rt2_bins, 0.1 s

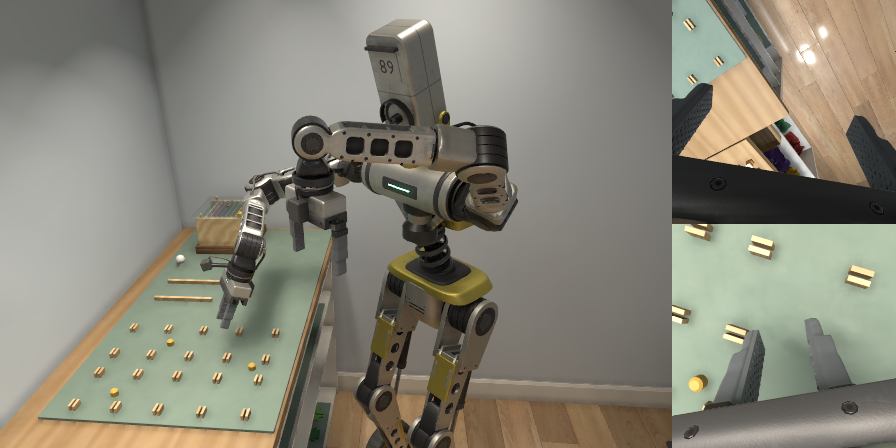R 516 -222 90, 41 -11 -91, -26 -97 0, 34. L 500 197 431, 0 0 -100, 0 100 0, 110. Base. Camera 969 873 860, -55 -73 -41, -78 62 -4

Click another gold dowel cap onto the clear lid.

0 127 146 124 128 128 128 175 128 128 128 128 128 128 0 128 128 128
